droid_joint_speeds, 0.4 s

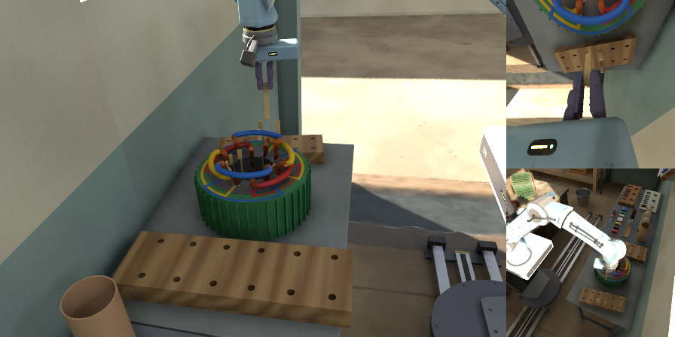R joints -13 44 -14 70 -12 79 54, 676 53 232, 0 0 -100, 98 20 0, 10. Torso joints 536. Base. Camera 471 864 561, 24 -80 -55, -97 -24 -8

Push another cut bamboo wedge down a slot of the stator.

[-0.23, 0.19, 0.04, -0.39, -0.09, 0.26, 0.09, 1.00, 0.000, 0.000, 0.000, 0.000]
